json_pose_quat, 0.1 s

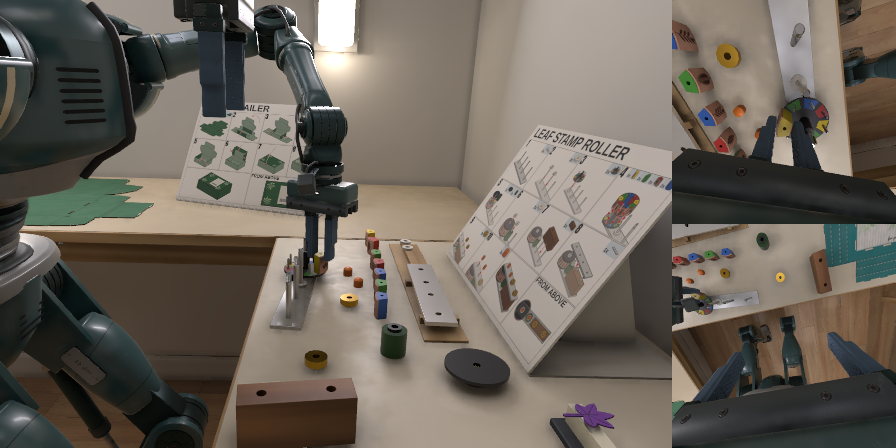R 317 -153 305, 0 0 -100, 0 -100 0, 110. L 425 100 52, 1 0 -100, -86 50 -1, 21. Base. Camera 410 -676 328, 5 96 -28, 100 -4 3
{"right": {"position": [0.317, -0.153, 0.305], "rotation": [0.000, 1.000, 0.000, 0.000], "gripper": 0.110}, "left": {"position": [0.425, 0.100, 0.052], "rotation": [0.003, -0.499, 0.867, -0.003], "gripper": 0.021}, "base": [0.000, 0.000, 0.000]}

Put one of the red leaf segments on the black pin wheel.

{"left": {"position": [0.425, 0.100, 0.060], "gripper": 0.032}}
